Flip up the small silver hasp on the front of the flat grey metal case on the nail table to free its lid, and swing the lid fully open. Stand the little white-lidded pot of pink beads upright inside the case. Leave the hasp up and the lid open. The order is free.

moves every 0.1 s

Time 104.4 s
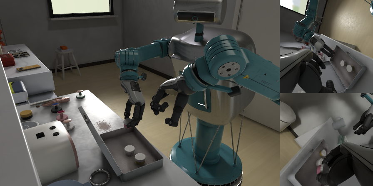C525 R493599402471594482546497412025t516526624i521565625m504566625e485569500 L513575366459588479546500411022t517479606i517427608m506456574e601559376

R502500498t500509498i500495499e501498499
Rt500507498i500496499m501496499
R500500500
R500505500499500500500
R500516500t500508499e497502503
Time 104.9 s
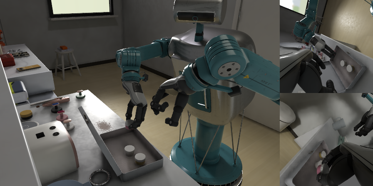C525 R493599401471594481547497412025t516525624i521565625m504566626e486569500 L513575366459588479546500411022t517479606i517427608m506456574e601559376

R500524500e497501504
R500524500e497501504
R500521500e498503502
R500516500e499504501
R500511500
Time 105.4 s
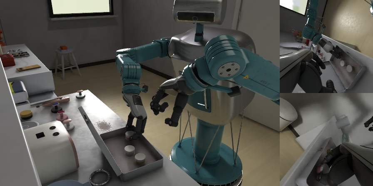C525 R493611401471594481546496412025t516525625i521565625m504566626e484570501 L513575366459588479546500411022t517479606i517427608m506456574e601560376

R500509501
R500508500
R500504500
hold
hold
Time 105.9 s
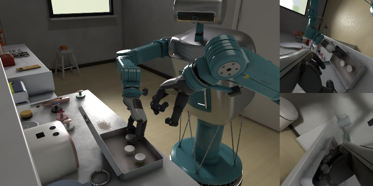C525 R493614401471594481547496412025t516525625i521565625m504566626e484571501 L513575366459588479546500411022t517479606i517427608m506456574e601559376

hold
Rt500504499i500498499m500498499
Rt501500500i500500501m500499500
Rt500499500i500501500m500501500
Rt500499500i500502500m500502500
Rt500498500i500502500m500503500
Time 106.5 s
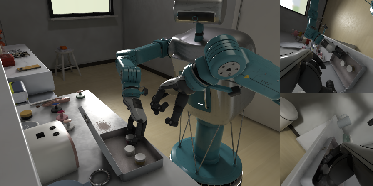C525 R493614401471594481547496412028t516523625i521566625m504567626e484571501 L513575366459588479546500411022t517479606i517427608m506456574e601559376

Rt500497500i500503500m500503500
Rt499495500i500506500m500506500
Rt499497500i500506500
hold
hold
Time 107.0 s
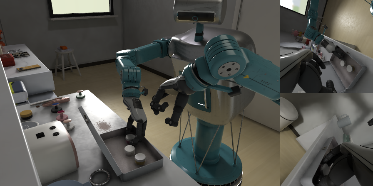C525 R493614401471594481547496412039t515519625i521573625m504574626e484572501 L513575366459588479546500411022t517479606i517427608m506456574e601559376

R500494500t500501500
R500483500
R501475500
R503473501
R508469504
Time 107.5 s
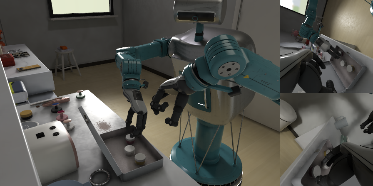C525 R494605401471594481547496412039t515520625i521573625m504574626e484567501 L513575366459588479546500411022t517479606i517427608m506456574e601559376

R517465509
R523462512e498475504
R526461514
R521470511
R510486505
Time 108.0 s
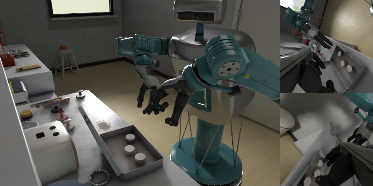C525 R505586407471594481546496412038t515520625i521573625m504574626e483556503 L513575366459588479546500411022t517479606i517427608m506456574e601559376

R502497501
hold
hold
R500500500
hold
